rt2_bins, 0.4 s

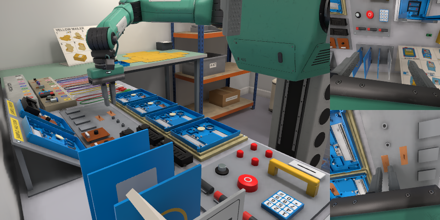R 570 -249 39, 0 0 -100, 99 12 0, 13. L 546 365 293, 0 0 -100, 0 100 0, 110. Camera 755 533 307, -42 -83 -37, -88 47 -5

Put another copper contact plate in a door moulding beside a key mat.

0 129 128 127 128 128 128 225 128 128 128 128 128 128 0
